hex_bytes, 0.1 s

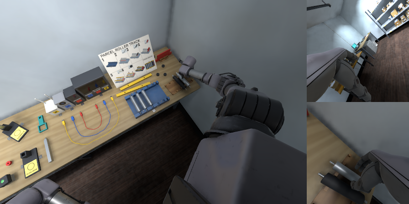R 270 852 582, -23 96 -17, 77 29 57, 37, tips 15 21 124, 23 73 125, 5 73 125, -11 40 66, -27 38 59. L -487 627 -348, 4 89 -45, 36 41 84, 96, tips 15 12 123, 26 -105 124, 5 -106 125, -16 -106 122, -40 -102 103. Base. Head -60 68. Camera 924, 0 93 38, 100 0 0

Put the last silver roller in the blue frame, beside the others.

8018198498008008009E9800800800800800800800800800800800800800800800800800800800800800000800800800800800800800800800800800800800800800800800800800800
